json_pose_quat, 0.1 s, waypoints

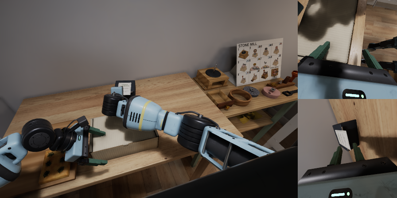R 666 -41 101, 83 -21 -52, -50 14 -86, 34. L 398 68 97, 6 -64 -77, -100 3 -9, 104. Base. Camera 96 -24 585, 70 -21 -68, -28 -96 0
{"right": {"position": [0.666, -0.041, 0.101], "rotation": [0.303, -0.531, 0.690, -0.387], "gripper": 0.034}, "left": {"position": [0.398, 0.068, 0.097], "rotation": [0.213, 0.644, -0.684, 0.269], "gripper": 0.104}, "base": [0.000, 0.000, 0.000]}

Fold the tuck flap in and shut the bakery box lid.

{"right": {"position": [0.666, -0.042, 0.099], "rotation": [0.303, -0.533, 0.689, -0.387]}, "left": {"position": [0.398, 0.069, 0.096], "rotation": [0.213, 0.645, -0.683, 0.267]}, "base": [0.000, 0.000, -0.001]}
